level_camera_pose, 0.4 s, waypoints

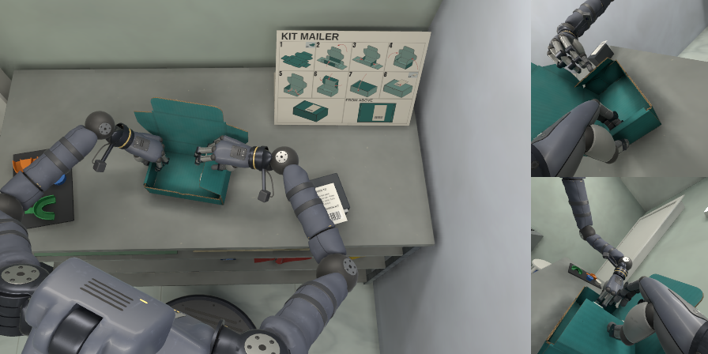R -143 1182 501, -63 77 13, -75 -64 15, 36, tips 15 22 125, 24 73 125, 6 73 125, -10 40 66, -21 39 60. L -305 1275 533, 2 100 1, -99 2 16, 3, tips 15 -33 124, 23 -51 124, 6 -51 124, -10 -43 56, -22 -41 51. Base. Camera 1314, 1 93 36, 100 -1 0
R464795375437577513425436515036t500500500i500500500m500500500r500500500l500500500 L424819383502600501401502516003t500500500i500500500m500500500r500500500l500500500 B500500500

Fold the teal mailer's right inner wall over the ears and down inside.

R471801374441580512422440516036i500501500l501500500 L423822383502600500401502516000t505462481i496516492m499516490
